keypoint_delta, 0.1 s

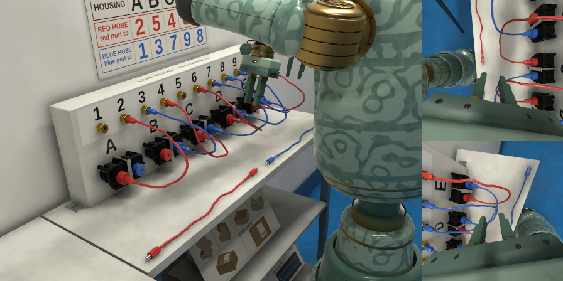R 254 343 1315, -17 94 28, 96 22 -16, 27. L 94 351 1078, -25 95 -19, -60 0 80, 27. Base. Camera 554, -3 40 92, 100 6 0

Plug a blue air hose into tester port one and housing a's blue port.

R533510535528508506526501491 L528515511502500484513499494 B500500500
